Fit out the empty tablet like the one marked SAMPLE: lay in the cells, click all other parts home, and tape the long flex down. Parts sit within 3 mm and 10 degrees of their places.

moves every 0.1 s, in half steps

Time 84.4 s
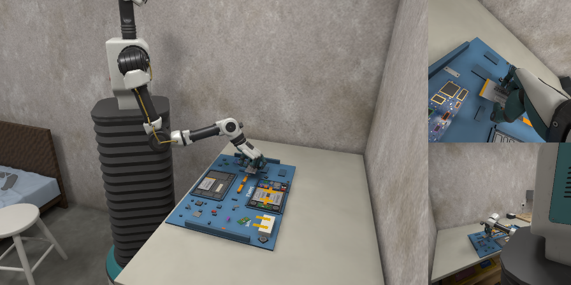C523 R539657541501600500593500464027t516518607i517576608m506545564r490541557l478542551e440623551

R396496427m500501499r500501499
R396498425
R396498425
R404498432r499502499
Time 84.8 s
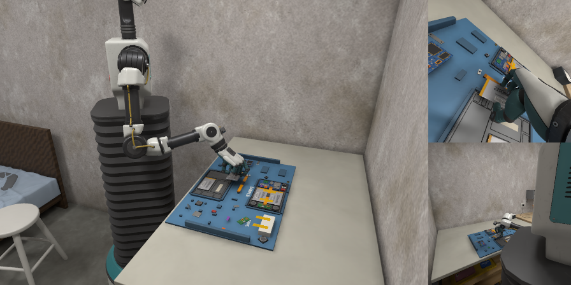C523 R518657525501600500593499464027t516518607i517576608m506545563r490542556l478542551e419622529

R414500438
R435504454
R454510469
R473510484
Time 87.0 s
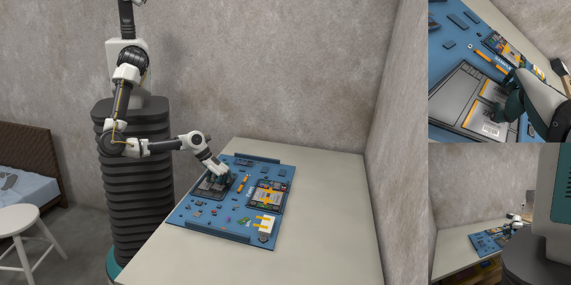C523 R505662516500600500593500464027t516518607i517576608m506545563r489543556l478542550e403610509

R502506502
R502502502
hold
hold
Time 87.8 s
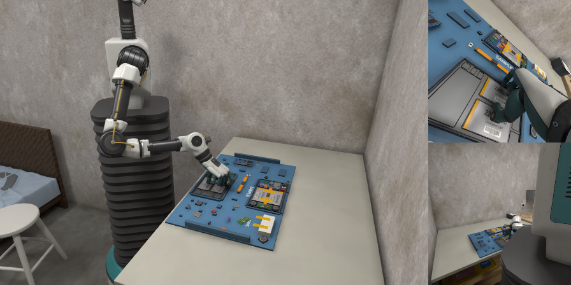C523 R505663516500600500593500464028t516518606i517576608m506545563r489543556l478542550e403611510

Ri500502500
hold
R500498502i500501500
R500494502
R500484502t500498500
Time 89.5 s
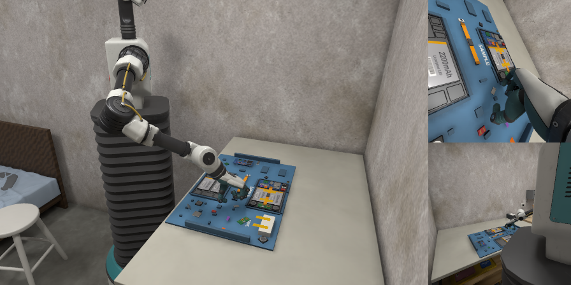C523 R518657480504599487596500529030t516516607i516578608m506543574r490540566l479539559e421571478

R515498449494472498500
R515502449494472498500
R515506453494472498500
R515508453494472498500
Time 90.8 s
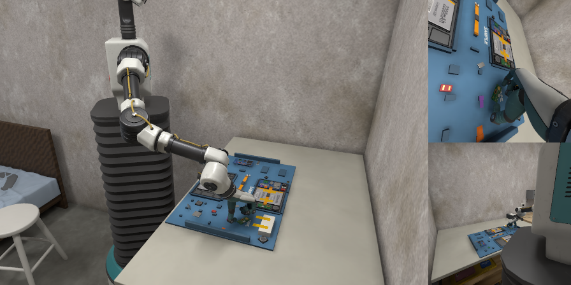C523 R524661461512598484580500560030t516516607i516578608m506543574r490540566l479539559e433582485

hold
R498494504
hold
hold
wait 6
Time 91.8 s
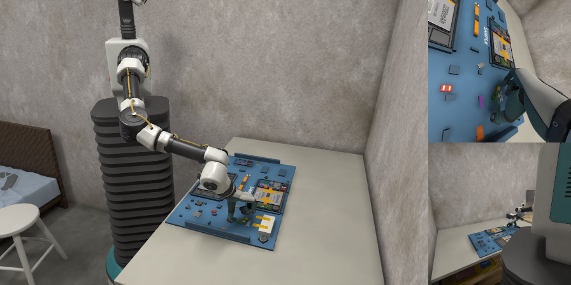C523 R524661461512598484580500560030t516516607i516578608m506543574r490540566l479539559e433581484

R503506508
R509516511498502500500
R509520511
R506512506
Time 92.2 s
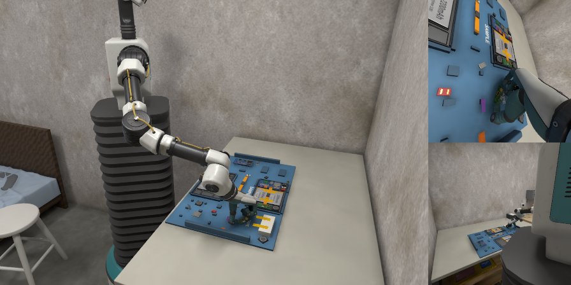C523 R525664462512598483581500559030t516516607i516578608m506543574r490540566l479539559e435585487

R502506504
hold
hold
R498498502500500500500t501503499i501495500
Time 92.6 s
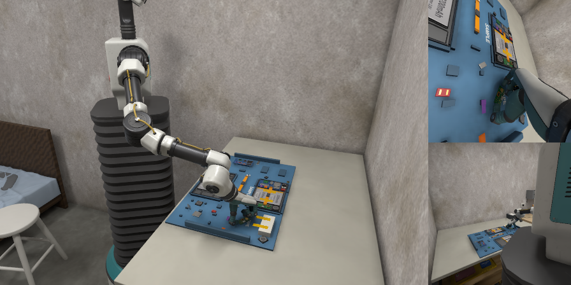C523 R525665462512598483581500559030t516516607i516578607m506543574r490540566l479539559e435587488

Rt501504499
Rt501506499
R496498502i500495501
Rt500501500i500498500
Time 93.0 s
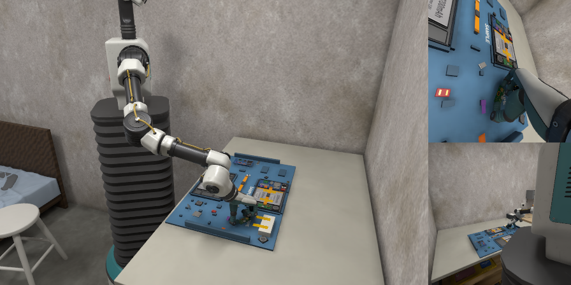C523 R525665463513598483580500559025t517519607i516575608m506543574r490540566l479539559e435586488

Rt500504499i501495499m500500497r500500498l500500498
R498500502t500507498i501492497r500500497
Rm500500497r500500497l501500497
Rt500508498i501491497m500500497r500500497
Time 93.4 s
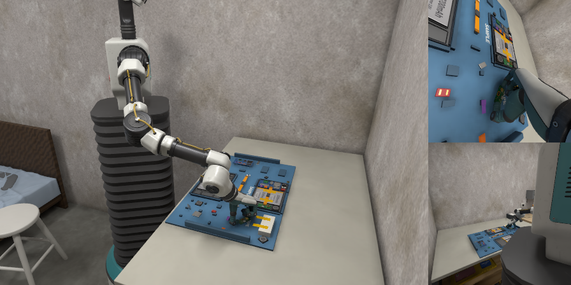C523 R526665462513598483580500559025t516519607i516574607m506544571r490540563l479539557e435586488

R498494502m500500497r500500497l501501498
R498490502m500500497r500500497l500500498
R498480502m500500497r500500497l500500498
R498468502
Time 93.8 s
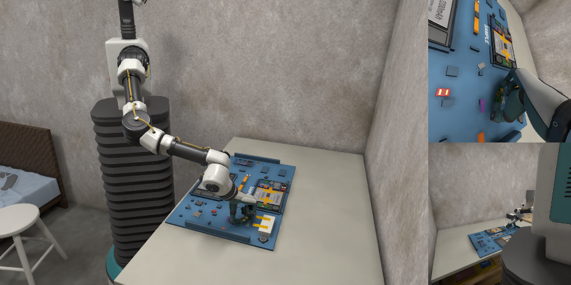C523 R525663462512598483581500559025t516519607i516574607m506544567r491540559l479540554e435585487

R498456502m500500497r500501498l500501498
R498452504
R500466504
Rm500501498r499501499l500501498
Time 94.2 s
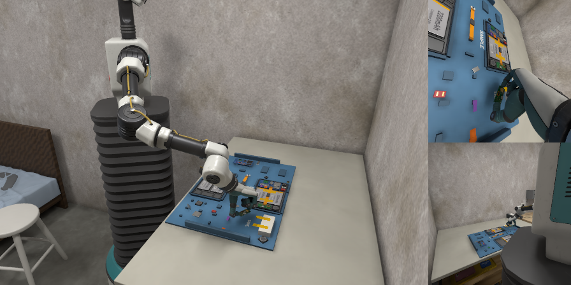C523 R525656462512598483581500559026t516519607i516574607m506544564r491541558l479541552e432578483

R500494504
hold
Rr500501499
R498496502 B496501500
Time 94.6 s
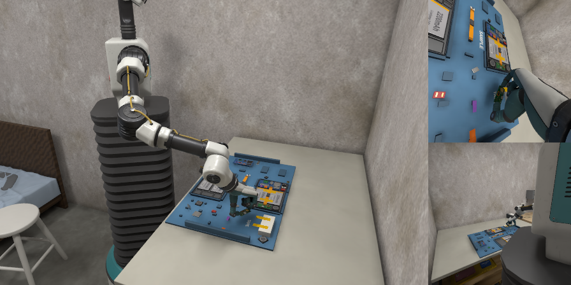C523 R525656462512598483581500559026t516519607i516574607m506545563r490542556l478541551e432578482

B483504500
B467507499
B455510499
B453510498
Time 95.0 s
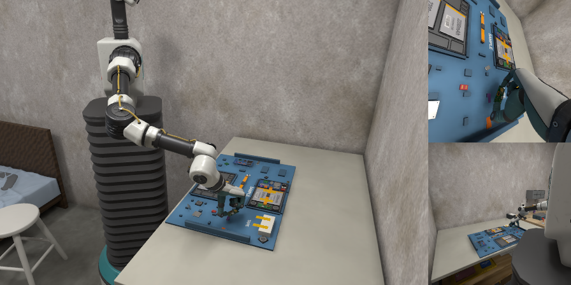C523 R512656463512598483581500559026t516519607i516574607m506545563r490542556l478541551e420577482

B459509499
B474506499
hold
hold
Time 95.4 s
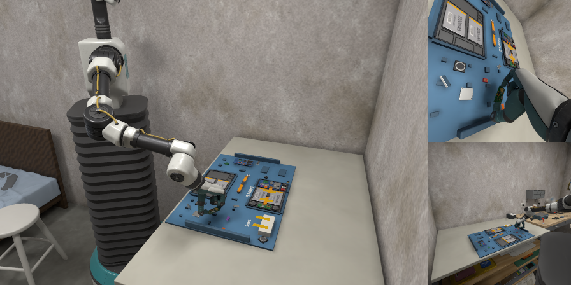C523 R500655463513598483581500559026t516519607i516574607m506545563r490542556l478541551e409579484

hold
hold
hold
hold
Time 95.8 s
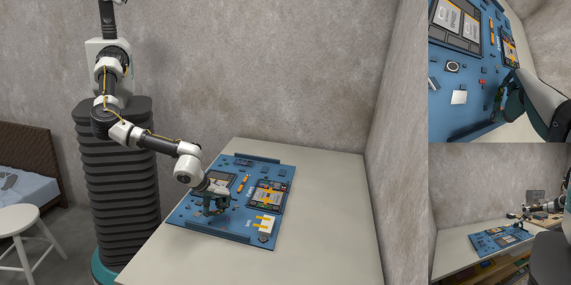C523 R503656463512598483581500559026t516519607i516574607m506545563r490542556l478541551e409578484

hold
hold
hold
hold
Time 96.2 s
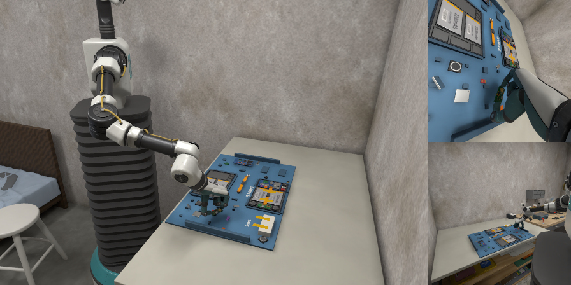C523 R502656463512598483581500559026t516519607i516574607m506545563r490542556l478541551e409578484

R499498514500508500500
R492498526500516500500
R488500539498526500500
R487502547498532500500
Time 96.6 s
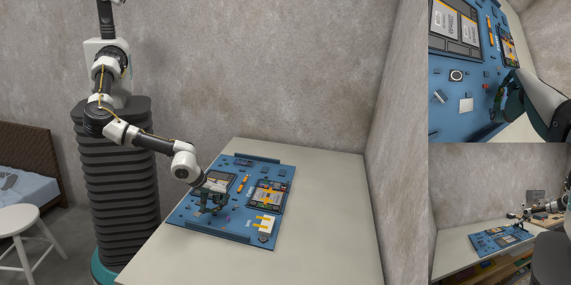C523 R500657468510598481587501548026t516519607i516574607m506545563r490542556l478541551e405576482

R489502553500536500500
R490500556502536500500
R490498556502536500500
R490496556500538500500
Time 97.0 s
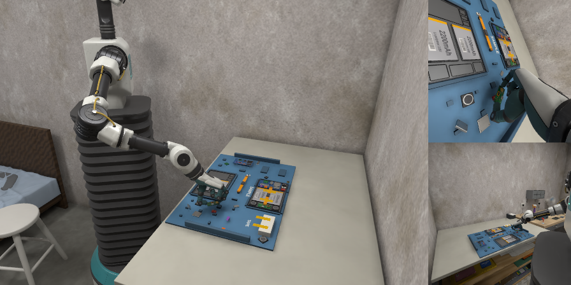C523 R498657478504598480597501526026t516519607i516574607m506545563r490542556l478541551e399579483

R488496561500544500500
R485496577498556498500
R484500587498562498500
R487504583500560498500
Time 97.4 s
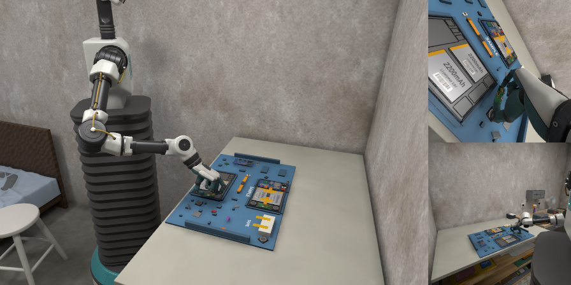C523 R495657493498598480599500488026t516519607i516574607m506545563r490542556l478541551e393595493

R490510569500550500500
R491514552500536502500
R494512532498522502500
R497506514
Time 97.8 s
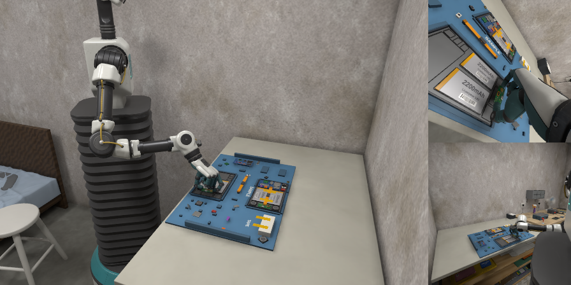C523 R493660503493598480594500465026t516519607i516574607m506545563r490542556l478541551e393612511

hold
R500498500500500500500
hold
hold
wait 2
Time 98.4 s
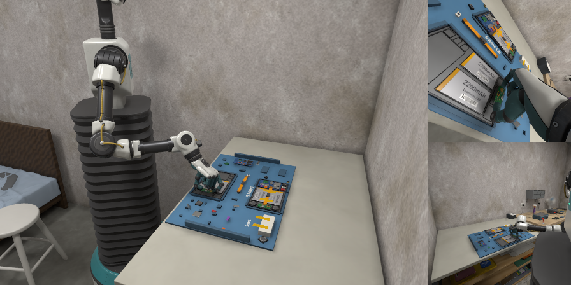C523 R493660503493598481594500465026t516519607i516574607m506545563r490542556l478541551e393613512

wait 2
R500506500
R500512500
R500512502
R500508502
